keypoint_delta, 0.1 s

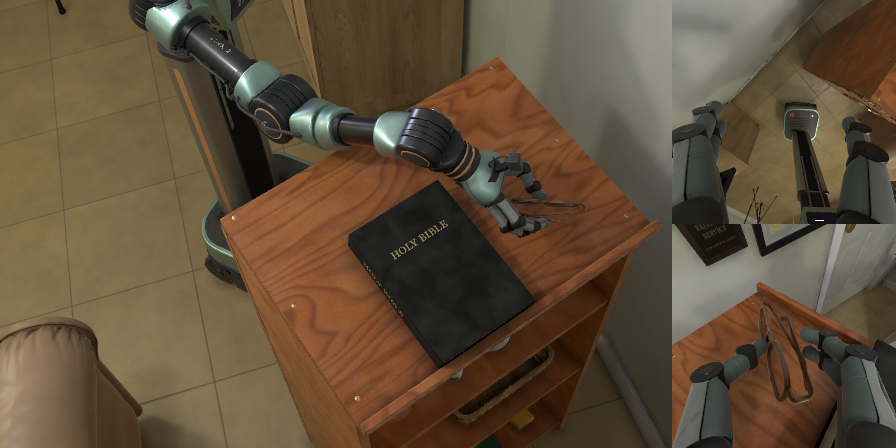R 213 1029 707, 75 65 -15, -27 8 -96, 37, tips 0 -27 145, 12 26 146, -12 28 147. L 319 870 1252, 0 100 0, -49 0 -87, 126, tips 0 75 145, 12 -74 147, -12 -74 147. Camera 2176, -9 82 56, 99 11 0

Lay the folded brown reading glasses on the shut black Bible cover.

R492488501496502487504500515t500505499i500498500m500493499 L500500500
